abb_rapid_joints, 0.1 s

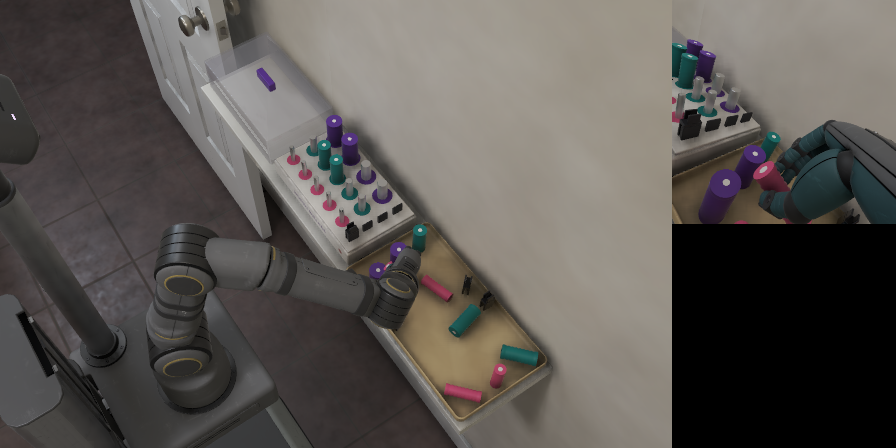R joints 21 8 -16 111 58 62 -78, 449 -95 120, 2 36 -93, 94 31 14, 16, tips 13 24 104, 17 51 105, 4 52 105. Torso joints 478. Base. Camera 12 -651 1347, 28 48 -83, 83 -56 -4
MoveAbsJ [20.7,7.8,-15.6,110.8,57.6,62.3,-77.9], vmax, fine, tool0;
g_MoveTo 15.6;
Set_thumb [12.6,23.6,104.1];
Set_index [17.2,51.4,105.2];
Set_middle [4.0,52.1,105.0];
Set_torso [478.0];
Set_base [0.0,0.0,0.0];

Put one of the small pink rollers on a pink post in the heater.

MoveAbsJ [18.9,6.2,-13.6,113.8,63.6,64.3,-67.9], vmax, fine, tool0;
g_MoveTo 0.5;
Set_thumb [13.7,36.3,100.3];
Set_index [16.8,42.5,102.3];
Set_middle [4.1,47.2,103.1];
Set_base [0.1,0.1,0.0];
